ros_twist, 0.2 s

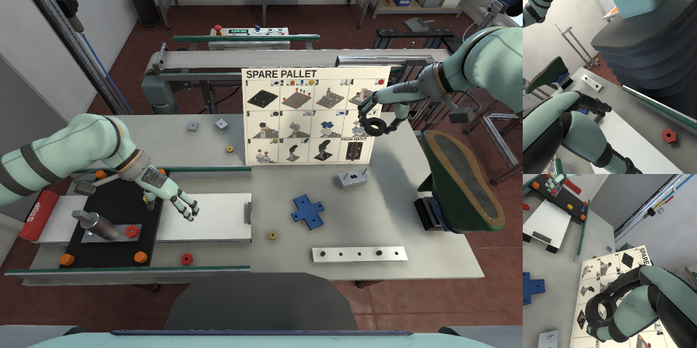R 459 -251 282, 0 0 -100, 50 87 0, 38, tips 14 13 104, 18 63 105, 4 64 105. L 302 201 173, -17 6 -98, 21 98 2, 81, tips 13 11 103, 20 -87 105, 5 -90 105. Base. Head 0 54. Camera 94 0 654, 54 0 -84, 0 -100 0

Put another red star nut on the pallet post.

right_twist: {linear: {x: 0.000, y: 0.000, z: 0.000}, angular: {x: 0.00, y: 0.00, z: 0.00}}
right_gripper: {position: 0.024}
right_thumb: {thumb_x: 0.000, thumb_y: 0.000, thumb_z: 0.000}
right_index: {index_x: 0.000, index_y: 0.000, index_z: 0.000}
right_middle: {middle_x: 0.000, middle_y: 0.000, middle_z: 0.000}
left_twist: {linear: {x: -0.209, y: -0.015, z: -0.044}, angular: {x: -0.03, y: 0.11, z: -0.91}}
left_gripper: {position: 0.081}
left_thumb: {thumb_x: 0.000, thumb_y: 0.000, thumb_z: 0.000}
left_index: {index_x: 0.000, index_y: 0.000, index_z: 0.000}
left_middle: {middle_x: 0.000, middle_y: 0.000, middle_z: 0.000}
cmd_vel: {linear: {x: 0.000, y: 0.000}, angular: {z: 0.00}}
head: {pan: 0.00, tilt: 0.00}
